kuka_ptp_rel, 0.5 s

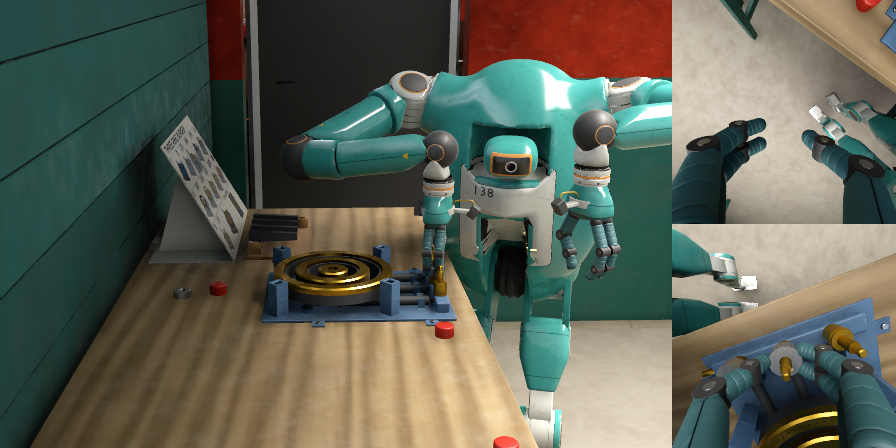R joints 67 47 -59 127 76 -99 86, 325 -107 63, 0 0 -100, 100 5 0, 26, tips 0 -22 145, 12 21 146, -12 21 146. L joints 91 60 -75 102 -84 86 -72, 461 179 137, 0 0 -100, -67 -74 0, 38, tips 0 28 145, 12 -27 147, -12 -27 146. Torso joints 482. Base. Camera 1945 223 628, -91 -30 -28, -32 95 0

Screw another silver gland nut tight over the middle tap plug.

R: PTP_REL {A1 0.82, A2 0.35, A3 -0.97, A4 0.20, A5 0.03, A6 0.81, A7 56.53}
R: GRIP(10.8)
R: SET_thumb({thumb_x 0.0, thumb_y -10.6, thumb_z 5.3})
R: SET_index({index_x 0.0, index_y 8.6, index_z 3.6})
R: SET_middle({middle_x 0.0, middle_y 9.4, middle_z 4.5})
L: PTP_REL {A1 0.15, A2 0.11, A3 0.08, A4 0.18, A5 0.02, A6 0.07, A7 0.13}
L: GRIP(38.3)
